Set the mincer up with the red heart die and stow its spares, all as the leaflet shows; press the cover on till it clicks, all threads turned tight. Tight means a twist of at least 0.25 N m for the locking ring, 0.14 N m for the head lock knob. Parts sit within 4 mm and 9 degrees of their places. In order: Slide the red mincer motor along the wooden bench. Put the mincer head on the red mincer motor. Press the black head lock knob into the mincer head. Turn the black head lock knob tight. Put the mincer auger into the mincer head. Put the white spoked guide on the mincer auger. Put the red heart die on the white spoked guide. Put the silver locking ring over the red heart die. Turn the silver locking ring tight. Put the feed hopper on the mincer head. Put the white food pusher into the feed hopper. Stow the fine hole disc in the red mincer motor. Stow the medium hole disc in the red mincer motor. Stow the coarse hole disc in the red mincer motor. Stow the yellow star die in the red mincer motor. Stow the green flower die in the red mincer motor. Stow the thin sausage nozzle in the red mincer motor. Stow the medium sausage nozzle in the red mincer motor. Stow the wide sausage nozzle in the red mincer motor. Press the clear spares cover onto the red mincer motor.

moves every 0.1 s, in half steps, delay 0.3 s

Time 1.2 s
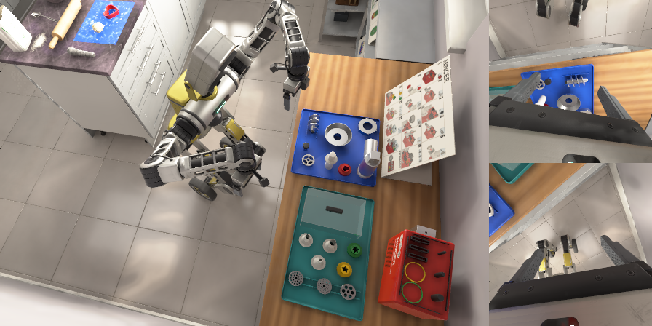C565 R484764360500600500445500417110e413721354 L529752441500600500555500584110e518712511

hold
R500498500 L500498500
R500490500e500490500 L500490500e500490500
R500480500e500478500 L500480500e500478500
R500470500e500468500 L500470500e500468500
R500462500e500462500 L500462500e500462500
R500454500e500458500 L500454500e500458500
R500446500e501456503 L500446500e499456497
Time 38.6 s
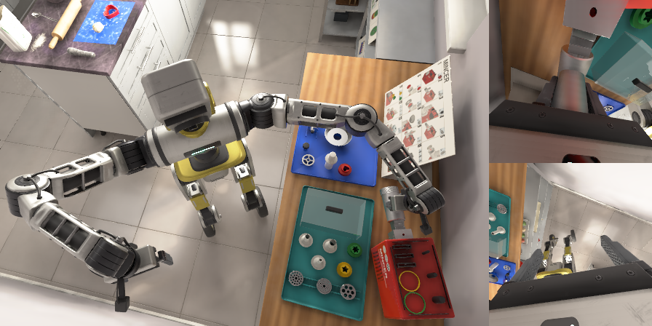C565 R423705278500600500406500466110e362662315 L609769337498597526400499496048e571704382

L499498506
L499498513
L499498513
L499496506
hold
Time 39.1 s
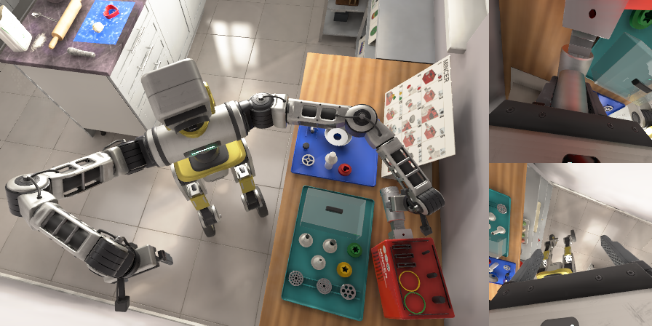C565 R422705278500600500406500466110e362662315 L609769337498597526400499496048e571704382

hold
hold
hold
hold
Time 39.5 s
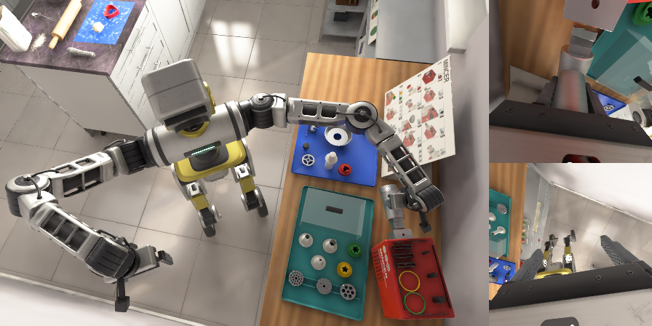C565 R423705278500600500406500466110e362662315 L609769339498597526400499496048e572703384

L499498493
L499496487
L499496487
L500496489
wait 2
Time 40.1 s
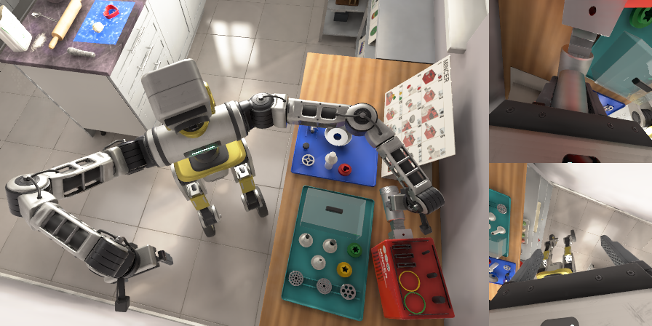C565 R423705278500600500406500466110e362662315 L609768337498597526400499497048e571703383

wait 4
L497496501
hold
hold
L498496484
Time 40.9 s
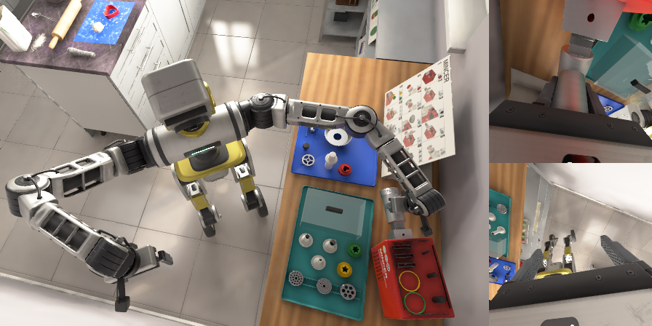C565 R423705278500600500406500466110e362662315 L609768336498597526400499496048e571704381

L500496470
L500496465
L500496471
L498496479
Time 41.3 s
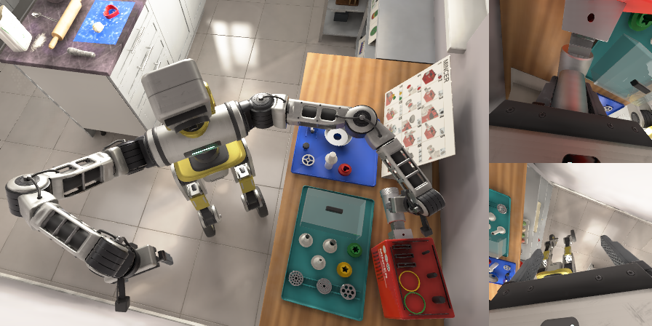C565 R423705278500600500406500466110e362662315 L609768335498597526400499496048e570704380

L499496487
L499496493
hold
hold
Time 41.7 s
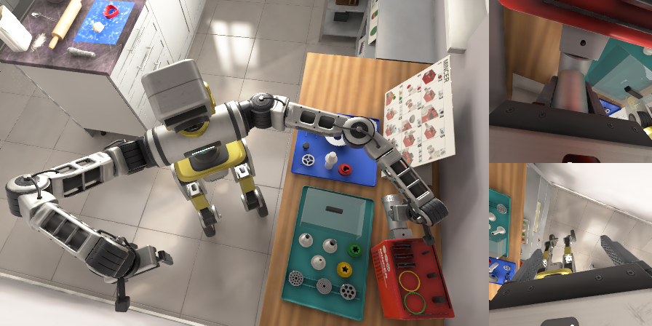C565 R423705278500600500406500466110e362662315 L610768329498597526400499496048e568705372

L497498497500500500524
hold
hold
hold
